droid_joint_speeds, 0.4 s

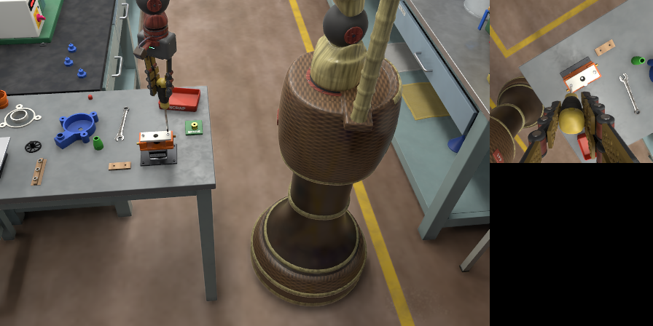R joints -19 7 28 95 1 48 126, 547 184 1133, 3 2 -100, 96 -29 2, 31. Torso joints 338. Base. Camera 232 1213 1974, 5 -67 -74, -100 -9 2

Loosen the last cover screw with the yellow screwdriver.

[0.00, 0.01, 0.01, -0.01, -0.01, -0.01, 0.67, 1.00, 0.000, 0.000, 0.000, 0.000]
